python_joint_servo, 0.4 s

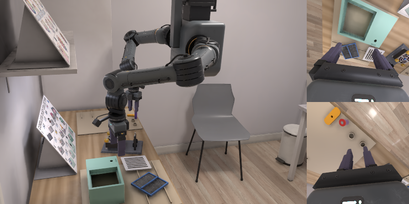R joints 76 59 -115 130 -63 -29 105, 272 -261 931, 1 0 -100, -76 64 -1, 34. L joints 93 61 -107 103 -76 -2 -39, 455 370 1039, 0 0 -100, 17 -98 0, 94. Torso joints 633. Base. Camera 582 1425 1653, -24 -90 -36, -97 24 2
right.servo_j([1.320, 1.030, -2.014, 2.261, -1.107, -0.513, 1.838])
right.gripper.move(0.034)
left.servo_j([1.620, 1.071, -1.863, 1.790, -1.319, -0.032, -0.685])
left.gripper.move(0.094)
torso.move(0.633)
base.move(0.000, 0.000, 0.000)

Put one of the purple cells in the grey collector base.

right.servo_j([1.309, 1.322, -2.046, 2.287, -1.017, -0.510, 1.346])
left.servo_j([1.621, 1.070, -1.863, 1.789, -1.320, -0.032, -0.686])
